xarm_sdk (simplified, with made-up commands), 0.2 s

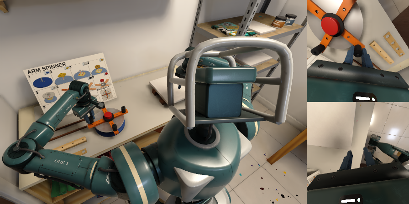R 390 -257 189, -1 0 -100, -92 -38 1, 34. L 474 264 112, 0 0 -100, -50 86 0, 23. Base. Camera -115 267 771, 59 -38 -71, -50 -87 5
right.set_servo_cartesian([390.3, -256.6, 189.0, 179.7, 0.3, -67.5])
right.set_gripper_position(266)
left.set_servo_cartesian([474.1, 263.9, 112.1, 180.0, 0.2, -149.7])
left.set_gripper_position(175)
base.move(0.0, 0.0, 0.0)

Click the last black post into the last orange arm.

left.set_servo_cartesian([472.0, 264.3, 106.1, 179.5, 0.1, -149.7])
left.set_gripper_position(113)
